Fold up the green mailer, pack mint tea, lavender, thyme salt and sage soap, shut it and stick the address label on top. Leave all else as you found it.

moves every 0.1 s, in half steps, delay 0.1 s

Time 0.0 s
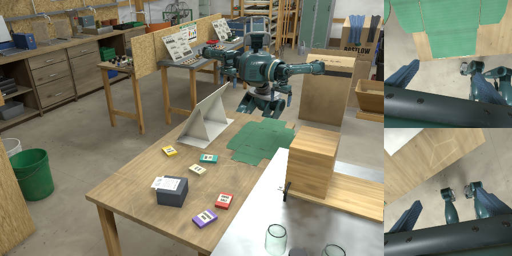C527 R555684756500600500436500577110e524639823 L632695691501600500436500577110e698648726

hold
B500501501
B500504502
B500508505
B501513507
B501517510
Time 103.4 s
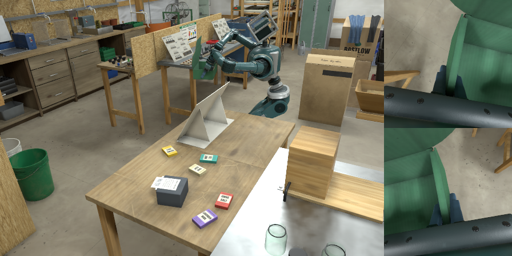C527 R515689885451587510520500598009e579629944 L504689826452587509520501598009e550645748

B576500532
B575500532
B573500531
B571500530
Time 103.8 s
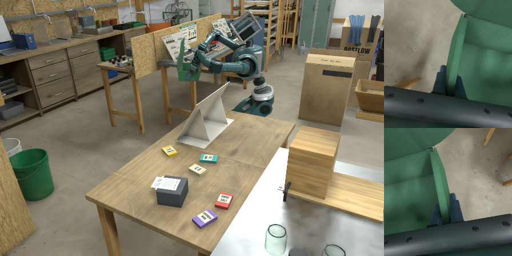C527 R485689881450587506512500599009e549629944 L479689820451587505512501599009e533645746

B569500528
B566500527
B562500526
B557500525
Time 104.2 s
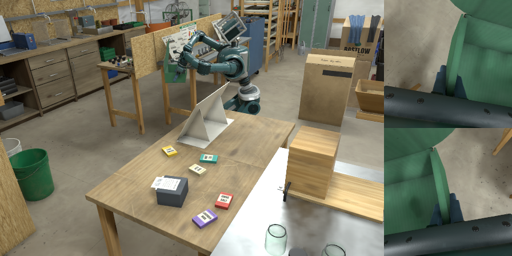C527 R454689874450587502504500600009e513629942 L454689813451587501504501600009e513645744

B553500523
B549499520
B544499518
B538499516
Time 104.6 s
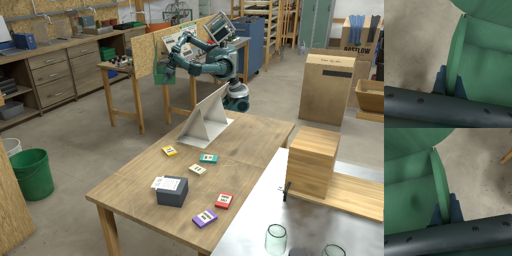C527 R431689866450587498497500600009e484629938 L435689806451587498497501600009e498645740

B532500514
B527500511
B521500509
B515499506
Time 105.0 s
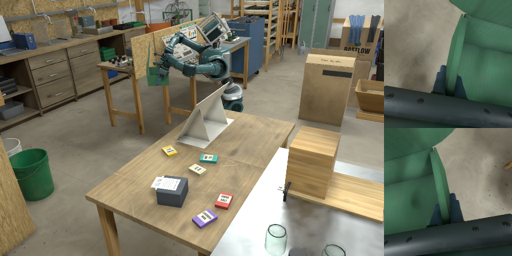C527 R418689861450587496493500600009e466629935 L424689801451587496493501600009e489645738

B508499504
B504500501
B503500502
B507500504
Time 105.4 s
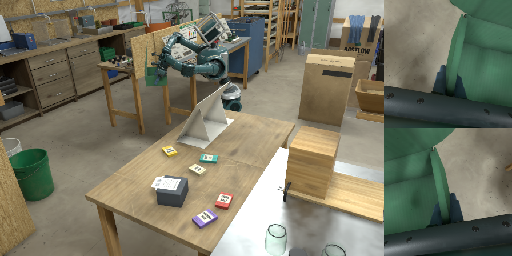C527 R415689860450586496492500600009e461629933 L421689799451587496492501600009e486645737

B512500508
B518501511
B522501514
B527501516
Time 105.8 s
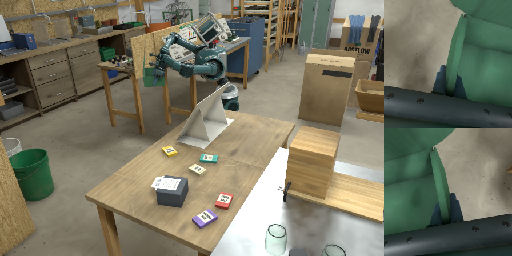C527 R409689856450586495490500599009e455629931 L417689796451587494490501599009e484645735

B531501518
B535502521
B539502524
B543502527
